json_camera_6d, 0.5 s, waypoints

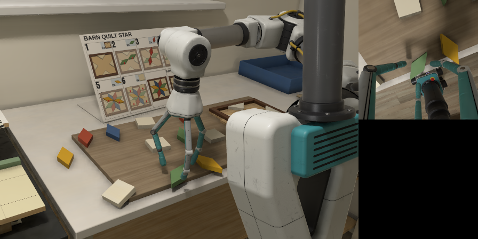R 1 115 913, -7 91 41, 95 19 -25, 70, tips 0 -42 199, 36 21 199, -36 21 199. Base. Camera 1316, 7 -91 -41
{"arm": {"position": [0.001, 0.115, 0.913], "rotation": [0.307, -0.374, 0.875, 0.949, 0.186, -0.253], "gripper": 0.070, "thumb": [0.000, -0.042, 0.199], "index": [0.036, 0.021, 0.199], "middle": [-0.036, 0.021, 0.199]}, "base": [0.000, 0.000, 0.000]}

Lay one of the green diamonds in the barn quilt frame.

{"arm": {"position": [0.000, 0.133, 0.925], "rotation": [0.307, -0.379, 0.873, 0.949, 0.195, -0.249], "gripper": 0.053, "thumb": [0.000, -0.032, 0.199], "index": [0.029, 0.016, 0.199], "middle": [-0.029, 0.016, 0.199]}, "base": [0.000, 0.000, 0.000]}
